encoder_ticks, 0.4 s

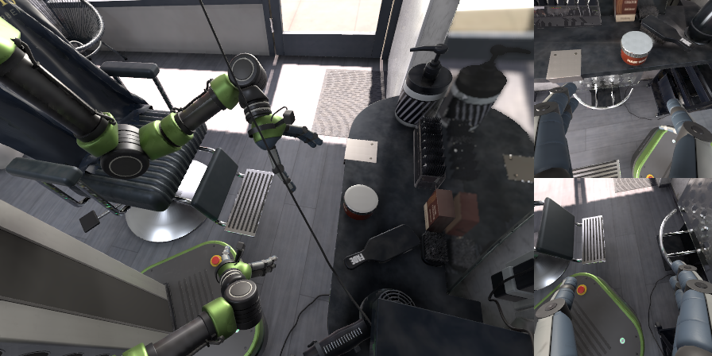R joints -14 -22 88 58 -75 19, 303 -18 547, 40 50 -77, 76 -65 -2, 126, tips 0 -75 146, 12 74 147, -12 74 147. L joints -3 3 109 61 -107 47, 516 36 810, 45 -54 -71, -77 -64 0, 126, tips 0 72 146, 12 -71 147, -12 -71 147. Torso joints 510. Camera 352 -323 1334, 11 56 -82, 92 -38 -14
1891,1796,3052,2705,1190,2268,126,0,-75,146,12,74,147,-12,74,147,2018,2079,3283,2741,828,2585,126,0,72,146,12,-71,147,-12,-71,147,510

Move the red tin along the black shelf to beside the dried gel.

1891,1796,3052,2705,1190,2267,126,0,-75,146,12,74,147,-12,74,147,1949,2183,3137,2737,863,2554,109,0,65,148,12,-65,148,-12,-65,148,510
